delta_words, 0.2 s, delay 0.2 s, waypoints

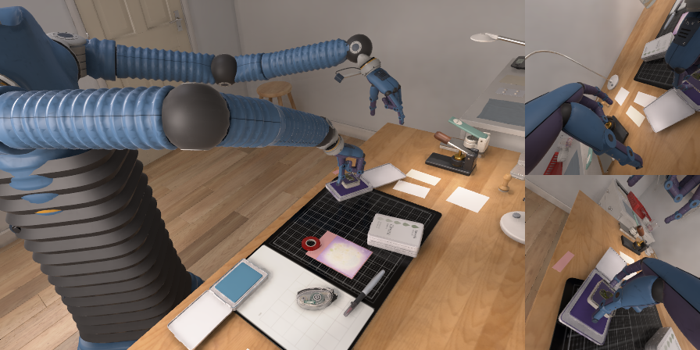R 198 682 922, 3 100 1, 95 -3 31, 33, tips 15 8 145, 14 75 142, 7 37 66, -9 36 58. L 342 532 1038, 20 98 -1, -48 11 87, 74, tips 15 21 141, 15 -103 142, 6 -34 81, -9 -32 71. Camera 731, -7 57 82, 99 12 0

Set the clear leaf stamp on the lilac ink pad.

R left 5 down 7 away 1 tipaway 0 close 15t500525501i502477493m500500500r500500500 L right 0 open 1t500500500i500501500m500500500r500500500
